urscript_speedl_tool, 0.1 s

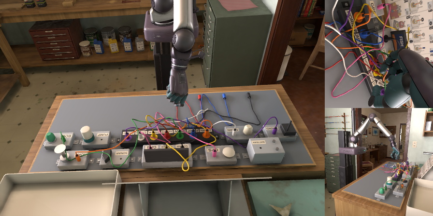R -5 634 730, -49 85 18, 32 37 -87, 16, tips 17 25 106, 17 68 107, 7 44 75, -10 40 67, -21 39 60. Base. Camera 1708, -4 68 73, 100 6 0

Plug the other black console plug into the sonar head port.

speedl(in_tool([0.260, -0.004, -0.073, 0.07, 0.38, -0.37]), a=5)
rq_move(220)
set_thumb([0.000, 0.000, 0.000])
set_index([-0.004, 0.022, 0.015])
set_middle([-0.010, 0.000, 0.010])
set_ring([0.000, 0.000, 0.000])
set_little([0.000, 0.000, 0.000])
set_base([0.000, 0.000, 0.00])
